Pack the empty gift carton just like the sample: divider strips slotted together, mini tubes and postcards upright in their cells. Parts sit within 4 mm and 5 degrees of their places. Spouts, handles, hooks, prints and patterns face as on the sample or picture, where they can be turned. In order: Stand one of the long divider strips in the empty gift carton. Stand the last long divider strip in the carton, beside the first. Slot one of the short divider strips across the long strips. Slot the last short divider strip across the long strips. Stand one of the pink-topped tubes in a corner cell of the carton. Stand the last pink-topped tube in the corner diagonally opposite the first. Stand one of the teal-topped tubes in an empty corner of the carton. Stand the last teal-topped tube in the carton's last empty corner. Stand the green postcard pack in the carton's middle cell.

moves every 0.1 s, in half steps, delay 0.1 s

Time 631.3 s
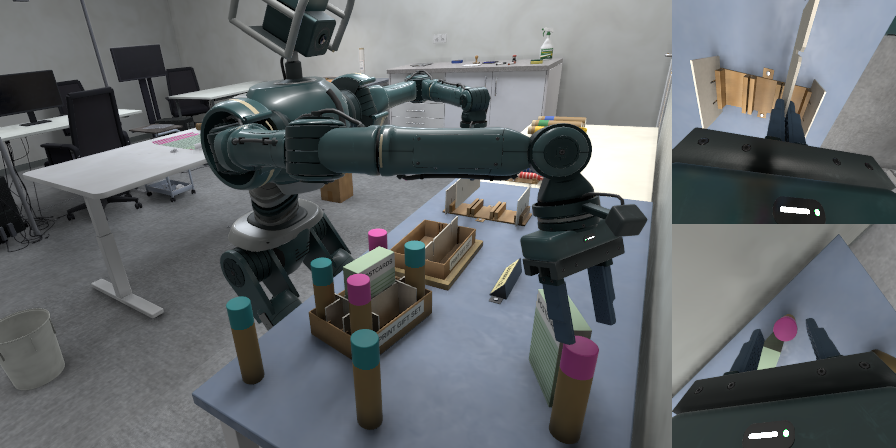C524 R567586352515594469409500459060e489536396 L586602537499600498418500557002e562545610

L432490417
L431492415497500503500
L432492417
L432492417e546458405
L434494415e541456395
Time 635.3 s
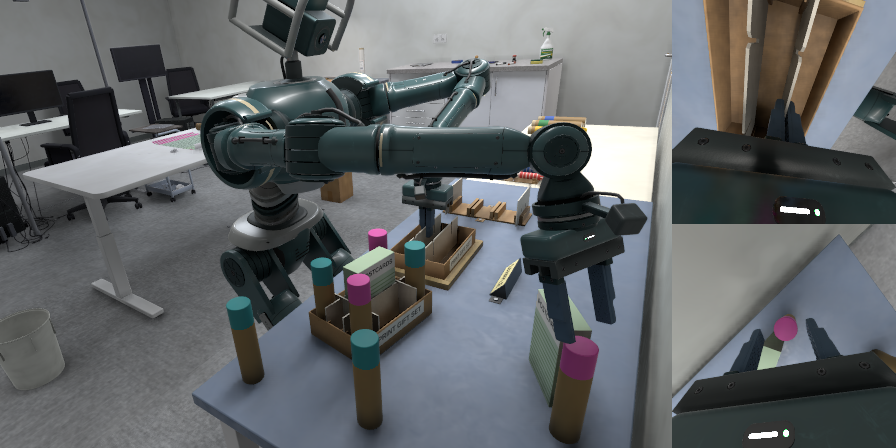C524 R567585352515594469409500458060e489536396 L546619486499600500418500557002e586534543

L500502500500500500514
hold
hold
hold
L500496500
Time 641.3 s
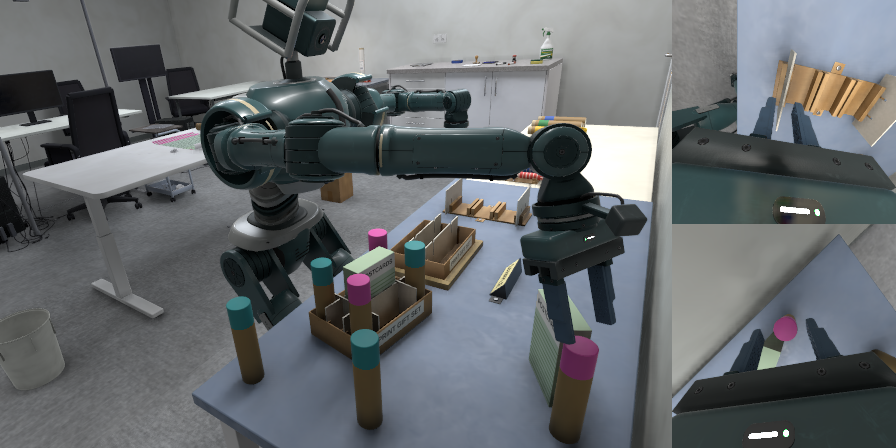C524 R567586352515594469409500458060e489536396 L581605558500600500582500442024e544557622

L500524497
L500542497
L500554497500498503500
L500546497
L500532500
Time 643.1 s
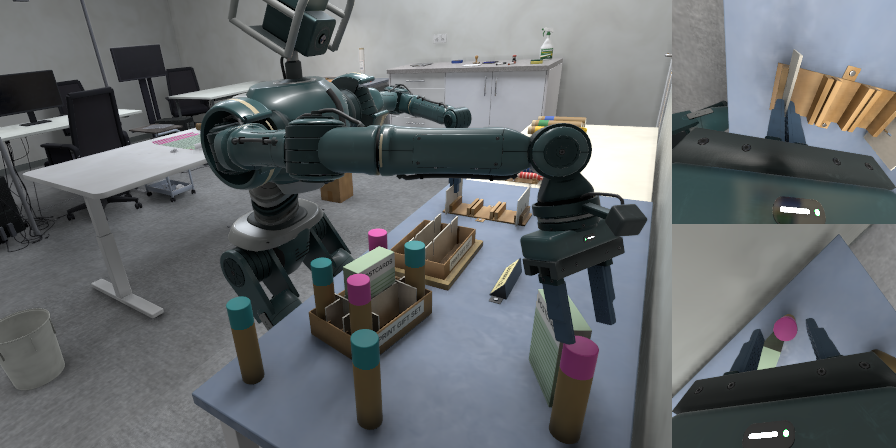C524 R567586352515594469409500458060e489536396 L581618557499600501582501443002e545555622

L500470500500502500500
L499448502498508499500
L499436502500516497500
L498438499501526498500
L495450493502530501500
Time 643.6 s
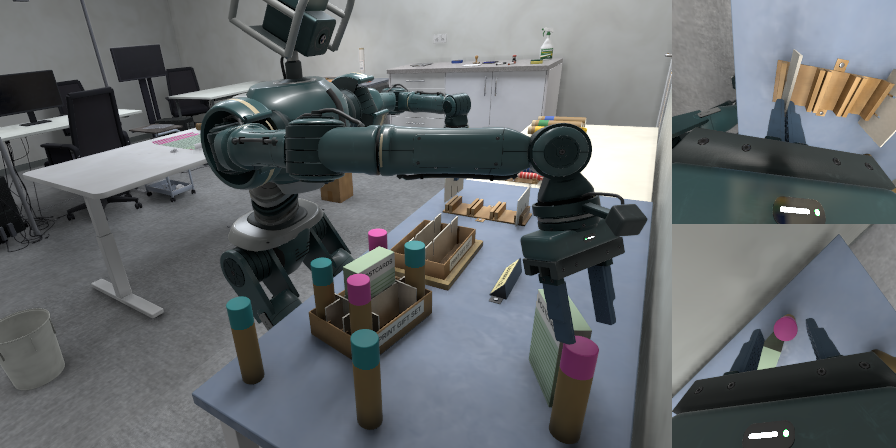C524 R567586352515594469409500458060e489536396 L580606557500600500577500437002e544556622

L490462481500534500500
L484470467501536498500
L477474448501538498500
L469478433500538500500
L461482418500536500500
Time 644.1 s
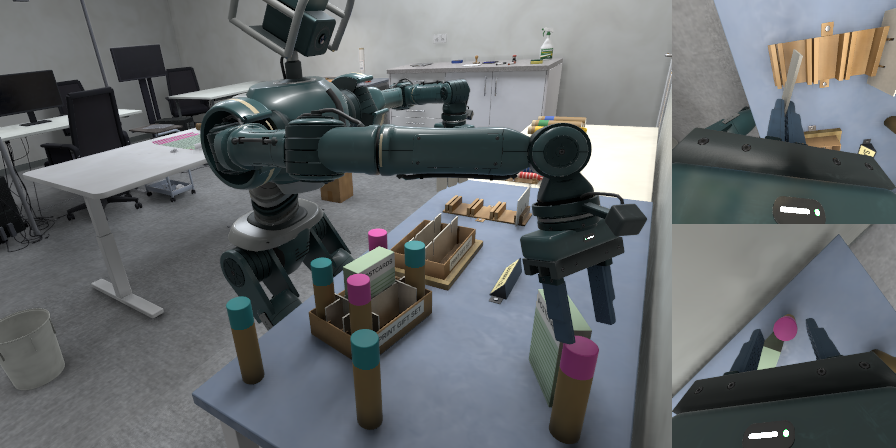C524 R567586352515594469409500459060e489536396 L577597548500600501553500415002e550552619

L456486408500534500500
L456490405499534502500e578436420
L456492405499534502500
L457494409500534500500
L459496413500536500500
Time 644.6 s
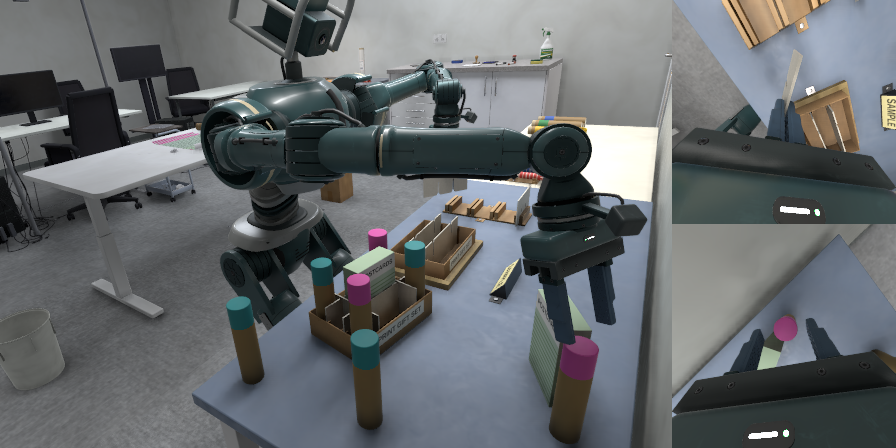C524 R567586352515594469409500459060e489536396 L565594524501600501524501403002e570537601

L462494413499536502500
L460494412499538502500
L459494411499536502500
L460496409498534499500e519470381
L458496405498532499500e509470378
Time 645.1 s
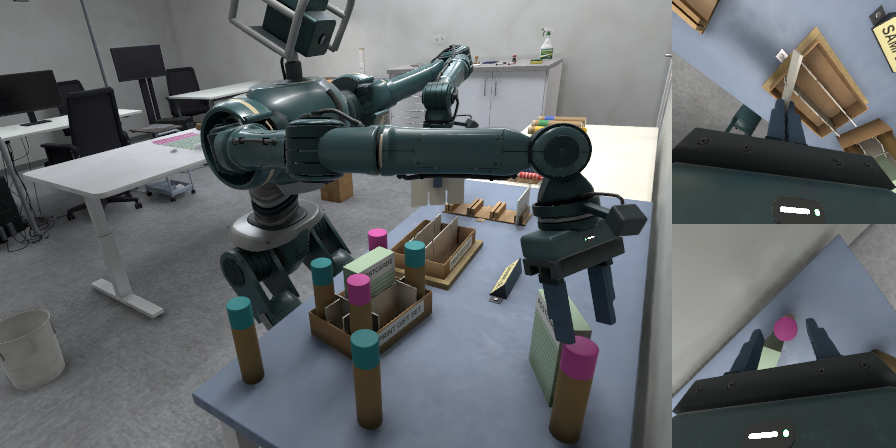C524 R567586352515594469409500459060e489536396 L555593501500600500491500400002e582526572

L455498402500532500500e502480377
L457500404499534502500e492490381
L460504412499536502500
L467508428499538502500
L474512445500536500500
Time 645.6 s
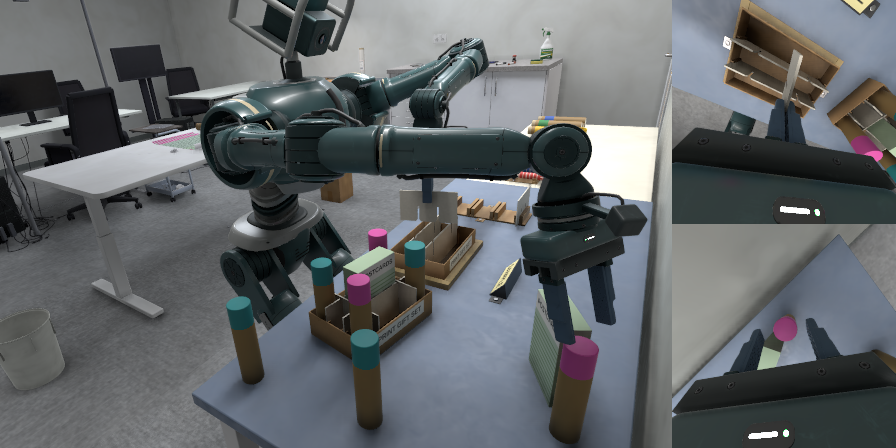C524 R567586352515594469409500459060e489536396 L544593476500600500461500408002e583521541

L485514466498530499500
L493512481498524499500
L498508493
hold
L502502501
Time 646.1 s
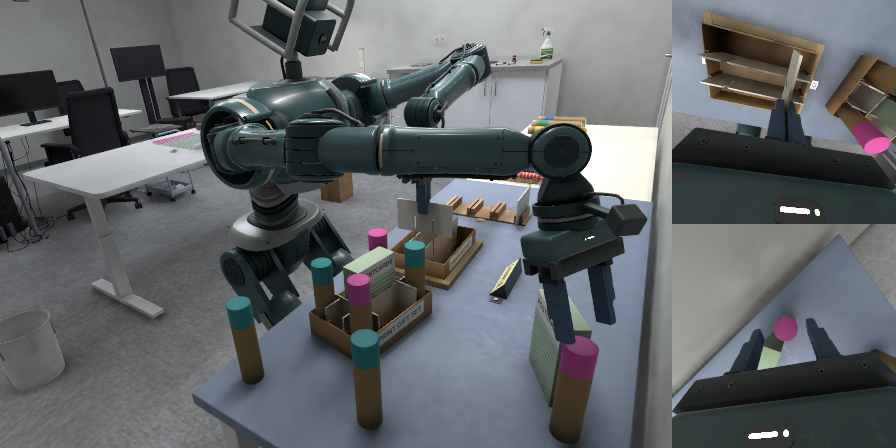C524 R567586352515594469409500458060e489536396 L541596469501600500443500418002e581524531

L502502501
hold
L500502500
hold
hold
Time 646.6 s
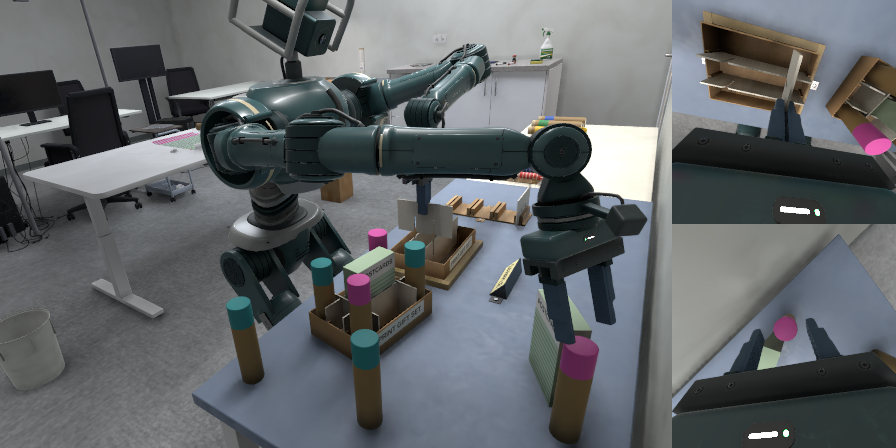C524 R567586352515594469409500458060e489536396 L541596470501600500443500418002e581524531

hold
L496506499498502499500
L494512498497502497500
L496522499495500496500
L497528500495500496500
L500530500497500497500
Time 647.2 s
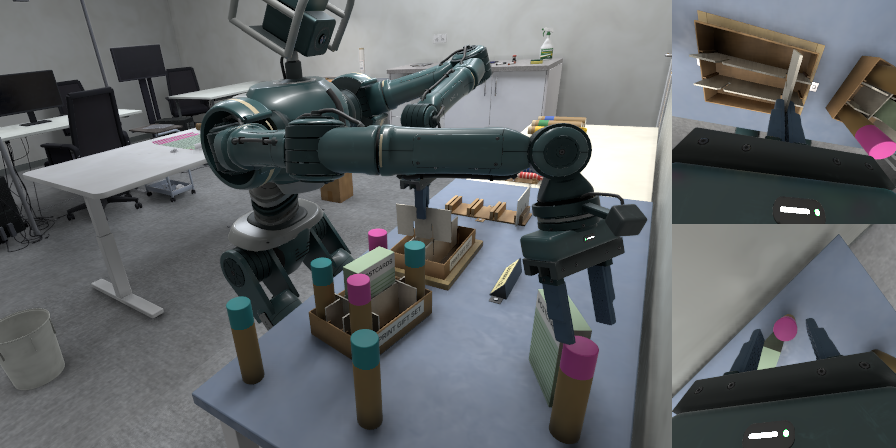C524 R567586352515594469409500459060e489536396 L540599469503600497442499418002e581525530

L500528500497500497500
L500524500e498504493
L499524502
L499518502
L497514503
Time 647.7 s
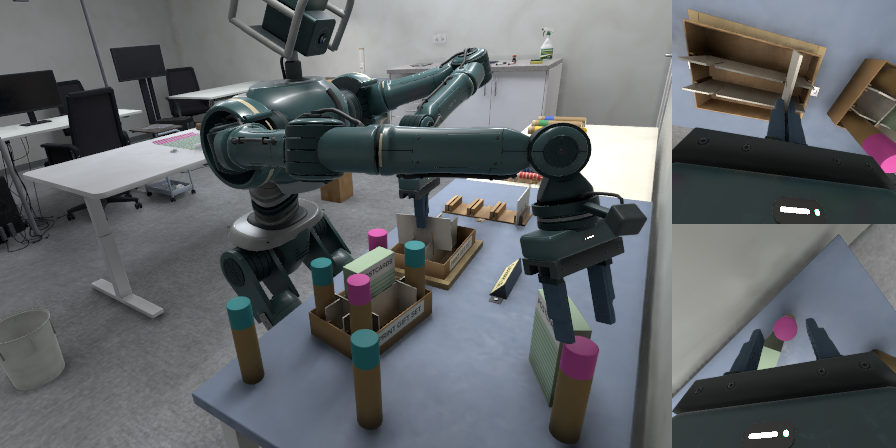C524 R567586352515594469409500458060e489536396 L540604469505600495442499418002e581527529

L496510505
L496512505503500503500
L497516503508500507500
L502520501508500509500
L503530500506500508500
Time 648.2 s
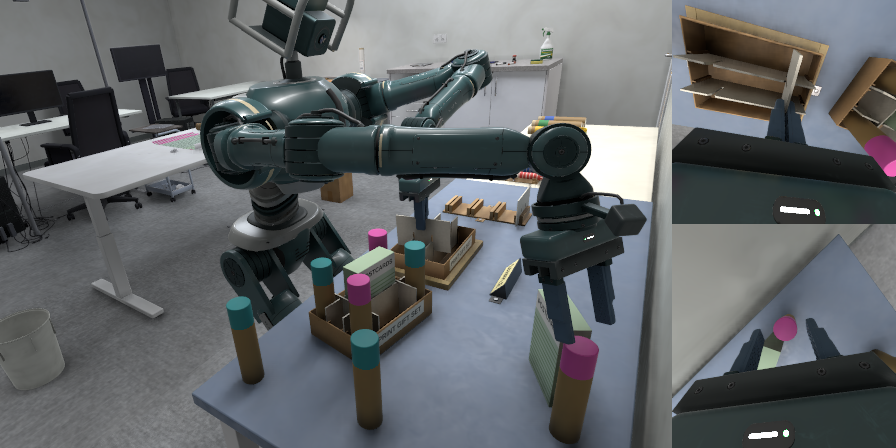C524 R567586352515594469409500458060e489536396 L540606469502600498442500418002e581528528

L503540500503500505500
L501548498
L501548498502500501500
L500544500
L502536501
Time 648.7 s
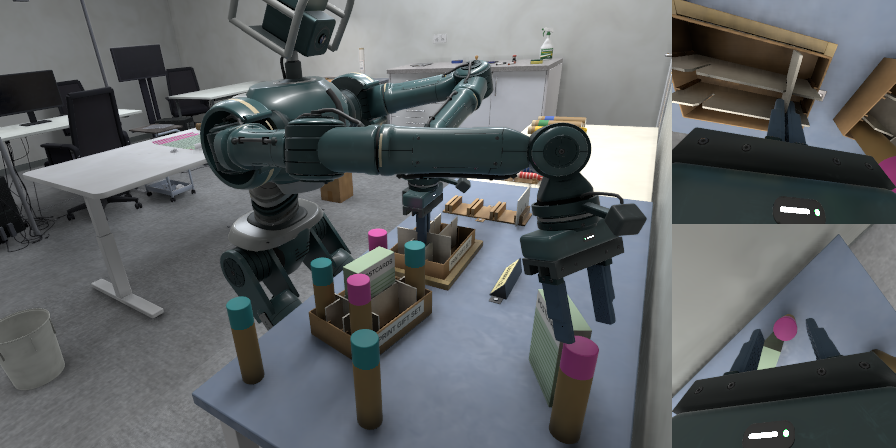C524 R567586352515594469409500458060e489536396 L540615469499600500442499418002e582534527

L502524501
L502514501
L500510500
hold
hold
L500500500
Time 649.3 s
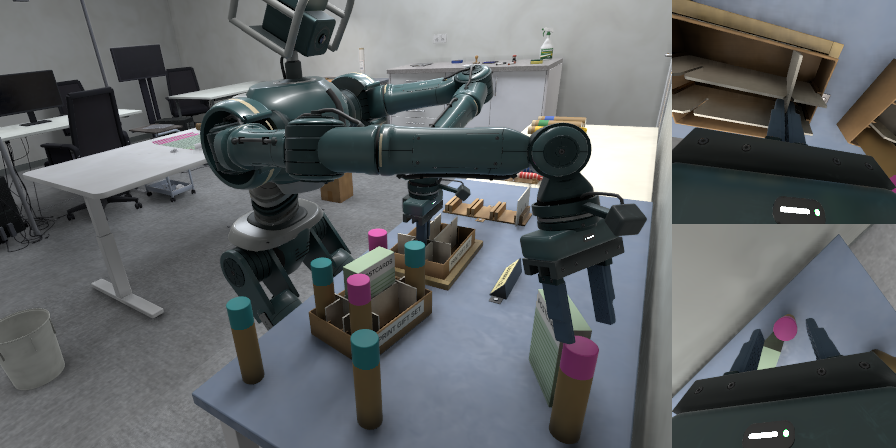C524 R567586352515594469409500458060e489536396 L540618469499600500442499418002e582536526

hold
hold
hold
L500500500500500500514
hold
hold
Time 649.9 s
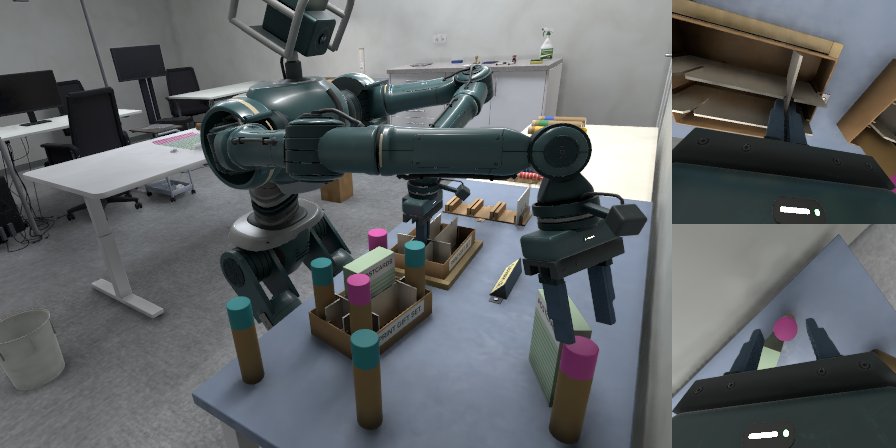C524 R567586352515594469409500459060e489536396 L540618469499600500442499418008e582536526

hold
L500496500
L500482500
L499462502
L497442500500494500500
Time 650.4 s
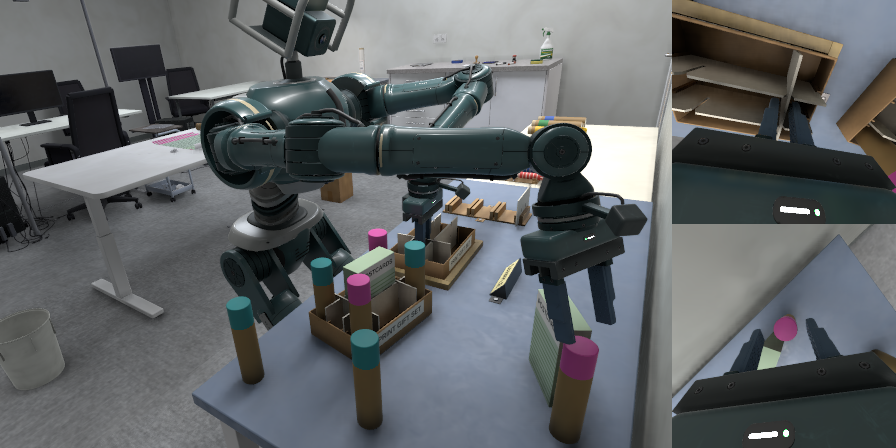C524 R567586352515594469409500458060e489536396 L540617469499600500442499418016e582535526

L502438501500486500508
L507452504500474500500
L516470512500468500500
L528482522500464500500
L546488532500462500500e511486555
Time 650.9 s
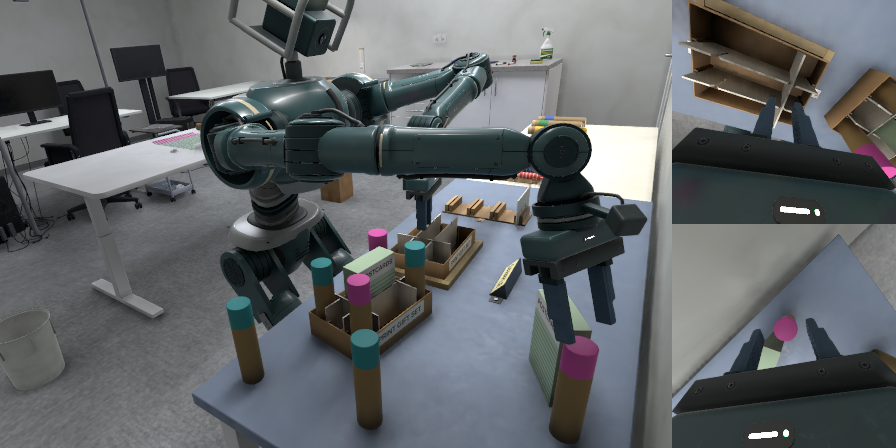C524 R567586352515594469409500458060e489536396 L542604470499600500456499410024e582529531

L564492545500462500500
L577494554500464500500
L585498561502466501500
L586500562502468501500
L585502558500466500500e499508587
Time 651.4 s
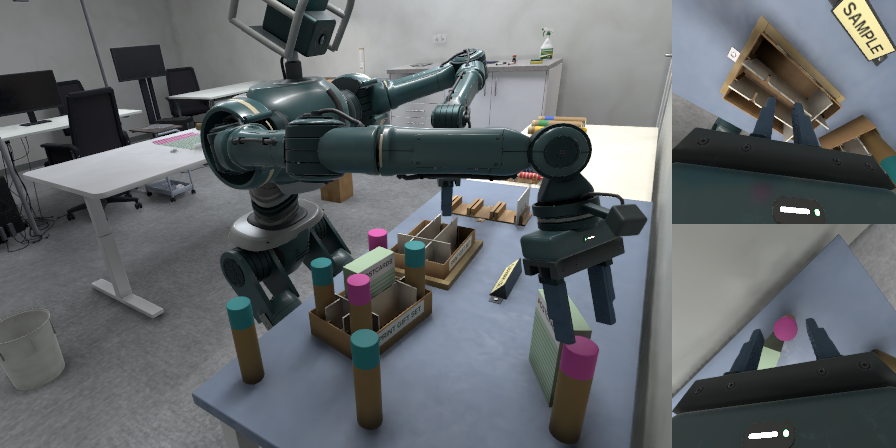C524 R567586352515594469409500458060e489536396 L559602482499600500488499401024e585528551

L579502556500464500500e494506577
L576502553501464498500e492508570
L576502553501464498500e490512563
L577502552501462498500e488512559
L576504553500462500500e487512555
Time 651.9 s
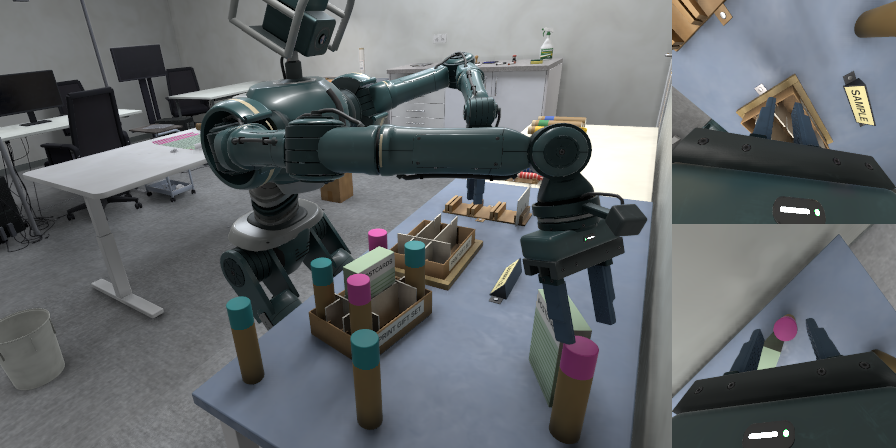C524 R567586352515594469409500458060e489536396 L580602498499600500520500402024e584531571

L576504553500462500500
L577502554500464500500
L583504557501468498500
L589504559501470498500
L588504561500470500500
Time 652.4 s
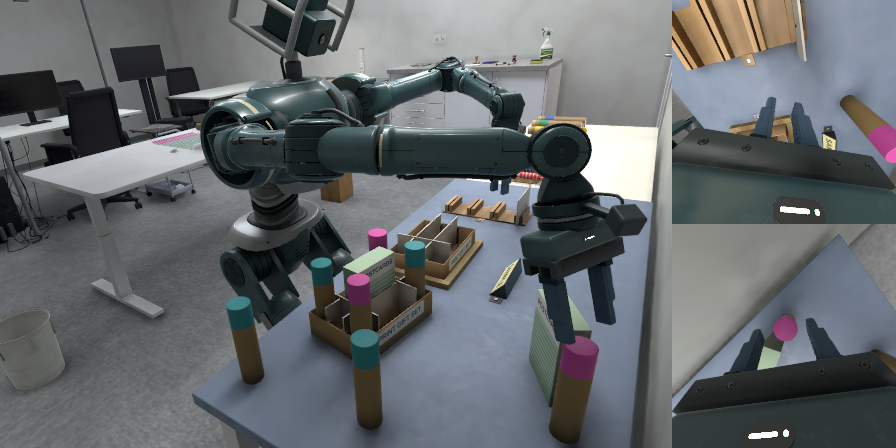C524 R567586352515594469409500458060e489536396 L600603513499600500551500414024e580535584

L582506558500466500500e491504519
L570506548500464500500
L555504535501464498500
L534504522501470498500
L518504513501478498500
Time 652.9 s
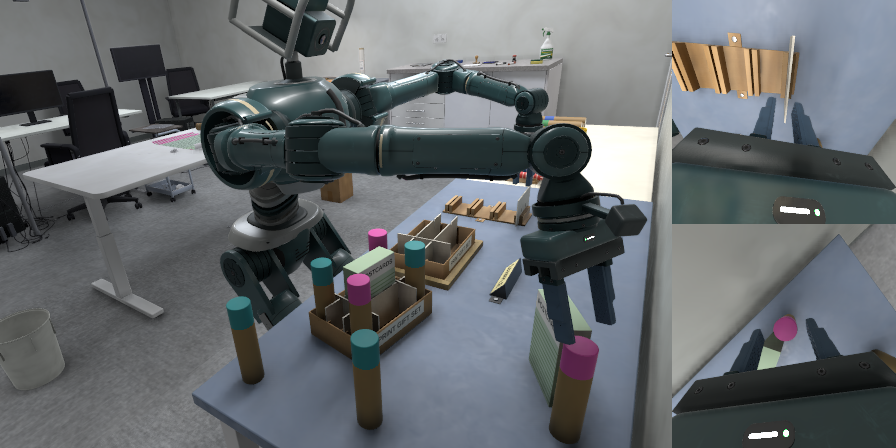C524 R567586352515594469409500458060e489536396 L619605527499600500575501433024e579537588

hold
L502502501
L500502500500500500500
hold
hold
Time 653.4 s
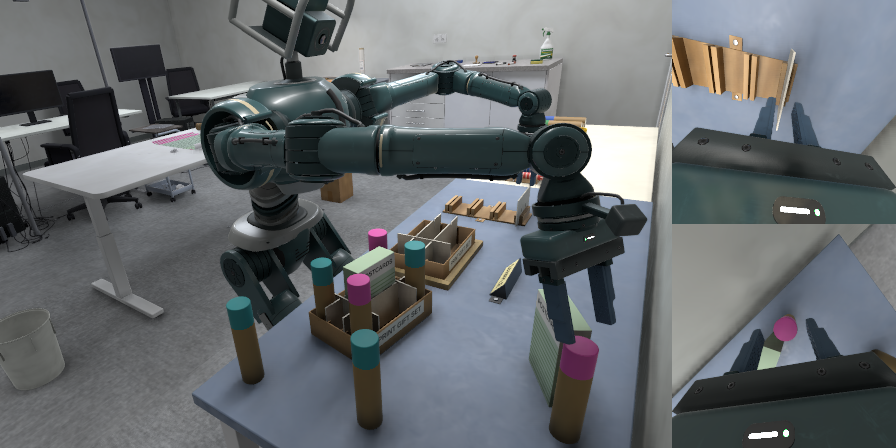C524 R567586352515594469409500459060e489536396 L622606529499600500581501441024e579537588

L500512497498498499500
L498524496
L498544499500498500500
L498554499500498500500
L500550497
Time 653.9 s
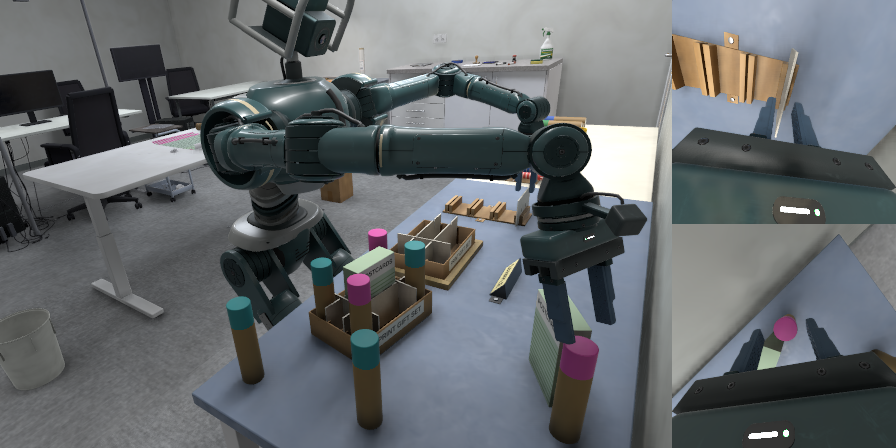C524 R567586352515594469409500458060e489536396 L622612528499600500582500442024e579539588

L501534498500498500476
L500516500
L500506500
hold
hold
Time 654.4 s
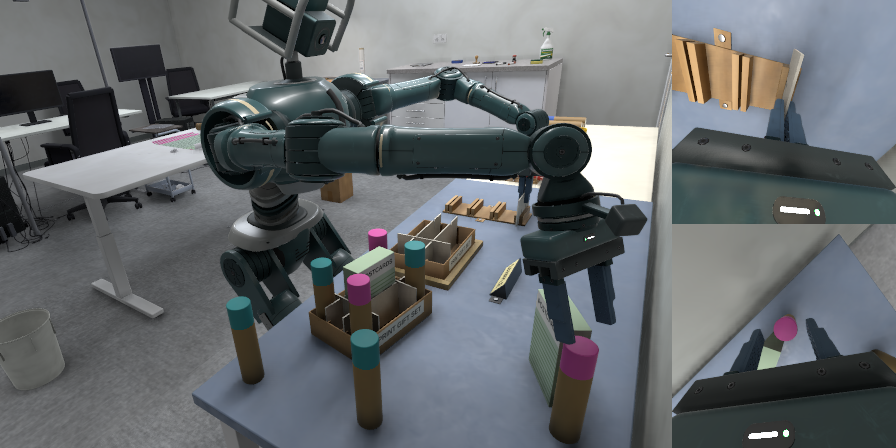C524 R567586352515594469409500458060e489536396 L621618528499600500582501443003e580541586

hold
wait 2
L500486500498500499500
L500468500498502499500e496482505
L500446500498510499500e495476506
L500434500501520498500e493478508
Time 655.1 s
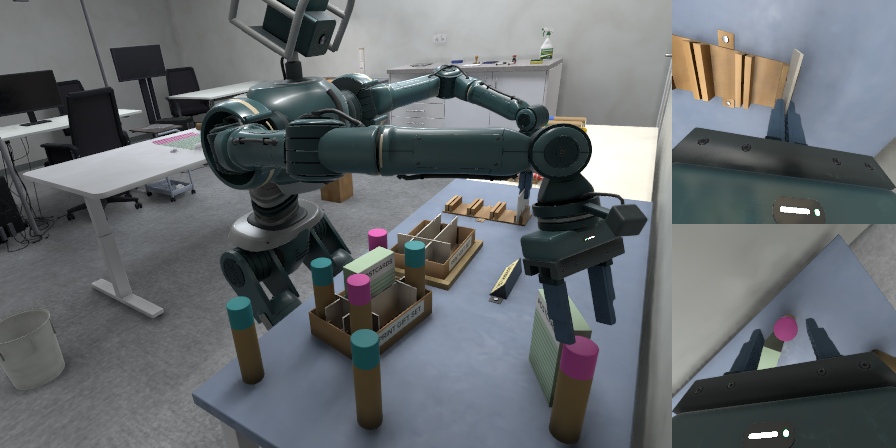C524 R567586352515594469409500458060e489536396 L621614528500600500582500442002e580540587

L498438499501530498500
L493452499500534500500
L484466494500536500500
L474472488500538500500
L462476480500540500500
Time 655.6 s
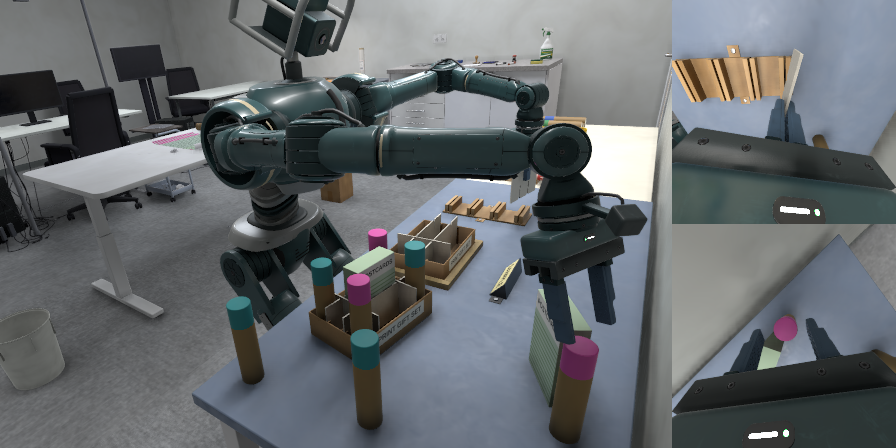C524 R567586352515594469409500459060e489536396 L619601527500600500562499422002e578536589

L451480473502540501500
L437482466501540498500
L425484461500540500500
L415486455500538500500e505486486
L409488452502538501500e508480475
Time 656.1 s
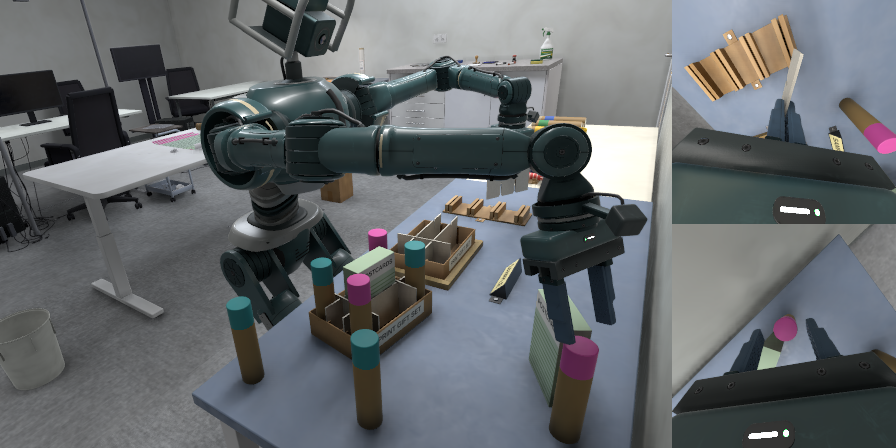C524 R567586352515594469409500459060e489536396 L604596518501600500530499405002e578535589

L413492453502538501500e510482474
L419494458500538500500e509486471
L419494458500536500500e512486465
L415494455500534500500e514484454
L412496452500536503500e515480444
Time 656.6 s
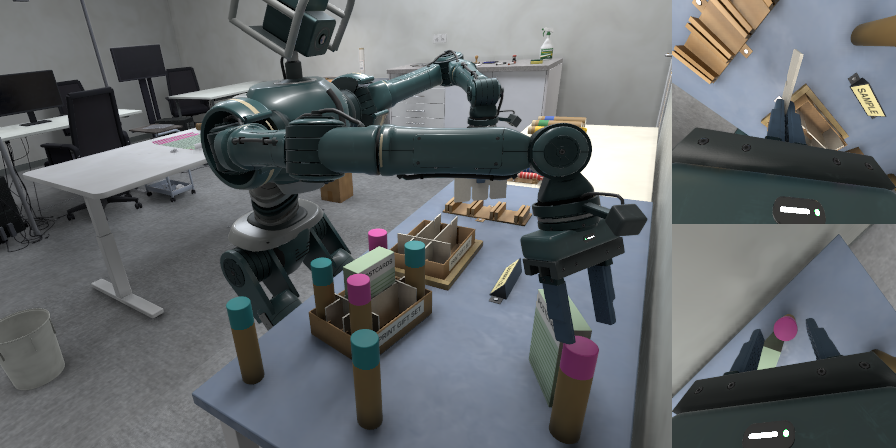C524 R567585352515594469409500458060e489536396 L582593506501600500497500400002e580530582

L412498452500538503500e513478437
L421500457500540500500
L431504463500540500500
L447510472500540500500
L460512478499538502500
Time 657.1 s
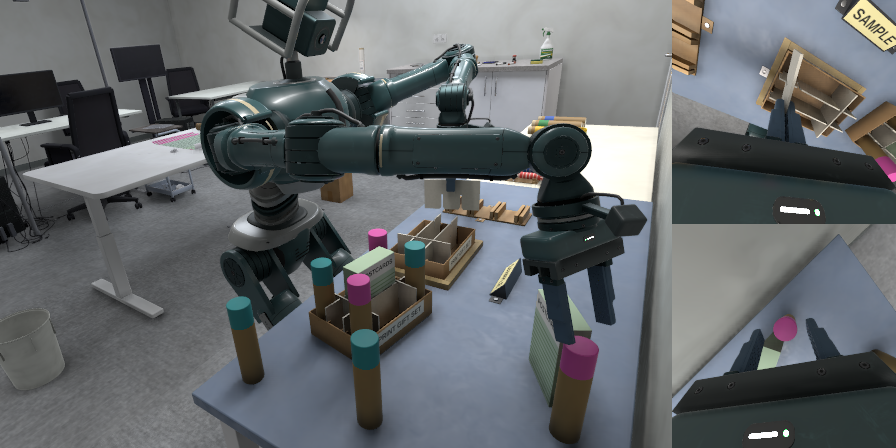C524 R567586352515594469409500459060e489536396 L561593494501600500462500407002e584525566

L475512486499532502500
L487510491500524500500
L495508496500514500500
hold
L502502501
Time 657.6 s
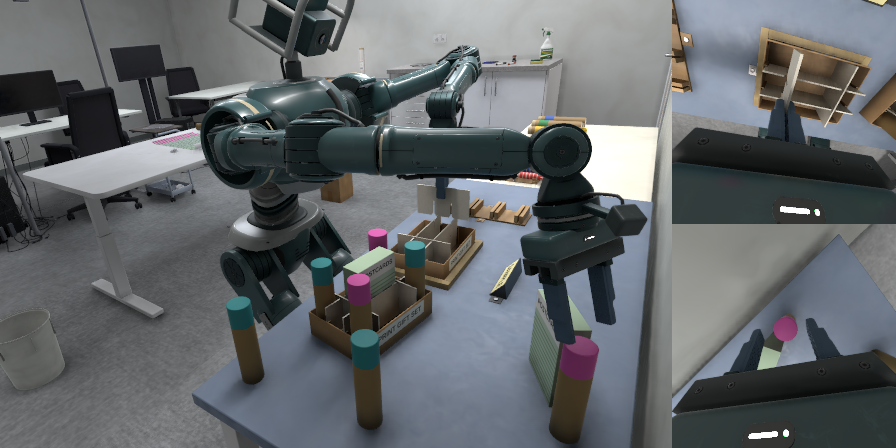C524 R567586352515594469409500458060e489536396 L556596491500600499443500418002e585526560

hold
L500502500
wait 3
R501512498 L497504500500500497500
R501528498 L494512500497500495500
R501552498 L496522502497500495500
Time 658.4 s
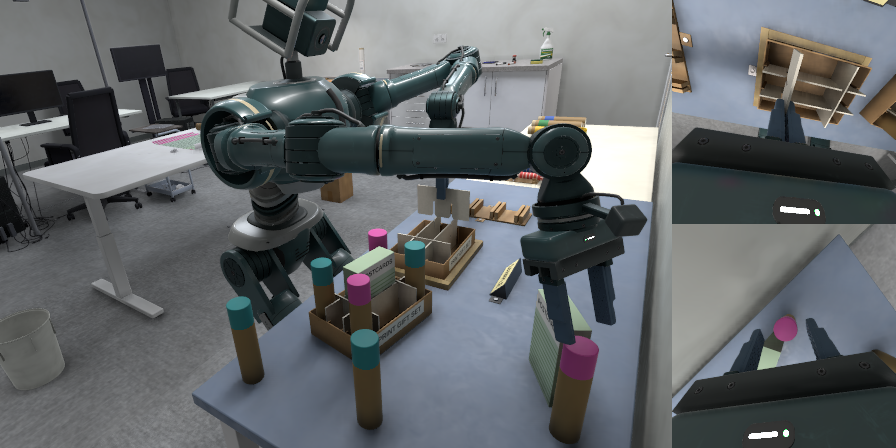C524 R567586352515594469409500459060e489536396 L556597491501600499443500418002e585527559

R498564499 L499528502497500497500
R498556499 L500530500497500497500e501506493
R500538500500500500476 L500528500498500496500
R500520500 L500522500
L501522498498500499500
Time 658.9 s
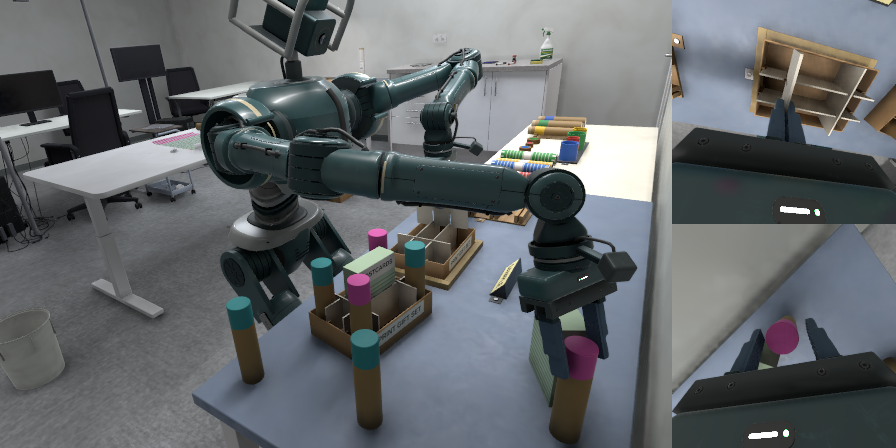C524 R567599351514594469409500459054e489542396 L555603492505600497443500418002e585528558

L500516500
R500500500 L499510502
hold
L499508502502500504500
L500512500505500507500
